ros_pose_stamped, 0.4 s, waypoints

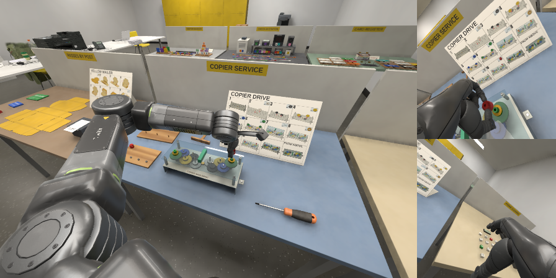R 406 -412 222, 42 2 -91, 91 4 42, 96, tips 15 -12 123, 21 106 124, 4 106 125, -13 107 122, -28 104 102. L 482 249 149, 0 1 -100, -93 -36 0, 8, tips 18 -30 107, 18 -62 108, 6 -44 63, -10 -43 56, -22 -42 51. Base. Head 37 38. Camera 83 50 586, 60 47 -64, 60 -80 -3
right_pose: {position: {x: 0.4060, y: -0.4125, z: 0.2219}, orientation: {x: 0.673, y: 0.707, z: 0.156, w: 0.148}}
right_gripper: {position: 0.0960}
right_thumb: {thumb_x: 0.0150, thumb_y: -0.0121, thumb_z: 0.1231}
right_index: {index_x: 0.0211, index_y: 0.1057, index_z: 0.1242}
right_middle: {middle_x: 0.0040, middle_y: 0.1063, middle_z: 0.1253}
right_ring: {ring_x: -0.0125, ring_y: 0.1067, ring_z: 0.1216}
right_little: {little_x: -0.0282, little_y: 0.1044, little_z: 0.1022}
left_pose: {position: {x: 0.4816, y: 0.2491, z: 0.1489}, orientation: {x: -0.824, y: 0.566, z: 0.003, w: 0.001}}
left_gripper: {position: 0.0084}
left_thumb: {thumb_x: 0.0176, thumb_y: -0.0300, thumb_z: 0.1066}
left_index: {index_x: 0.0177, index_y: -0.0625, index_z: 0.1079}
left_middle: {middle_x: 0.0063, middle_y: -0.0444, middle_z: 0.0630}
left_ring: {ring_x: -0.0098, ring_y: -0.0426, ring_z: 0.0557}
left_little: {little_x: -0.0222, little_y: -0.0423, little_z: 0.0509}
base: {forward: 0.0000, left: 0.0000, turn_left: 0.000}
head: {pan: 0.645, tilt: 0.662}

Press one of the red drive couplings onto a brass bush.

right_pose: {position: {x: 0.4055, y: -0.4118, z: 0.2223}, orientation: {x: 0.673, y: 0.707, z: 0.156, w: 0.151}}
right_thumb: {thumb_x: 0.0149, thumb_y: -0.0120, thumb_z: 0.1231}
right_ring: {ring_x: -0.0126, ring_y: 0.1067, ring_z: 0.1216}
left_pose: {position: {x: 0.4817, y: 0.2494, z: 0.1460}, orientation: {x: -0.823, y: 0.568, z: -0.002, w: -0.002}}
left_gripper: {position: 0.0000}
left_thumb: {thumb_x: 0.0172, thumb_y: -0.0347, thumb_z: 0.1037}
left_index: {index_x: 0.0189, index_y: -0.0551, index_z: 0.1044}
left_middle: {middle_x: 0.0063, middle_y: -0.0445, middle_z: 0.0629}
left_ring: {ring_x: -0.0099, ring_y: -0.0421, ring_z: 0.0562}
left_little: {little_x: -0.0216, little_y: -0.0414, little_z: 0.0515}
base: {forward: -0.0006, left: -0.0009, turn_left: 0.000}
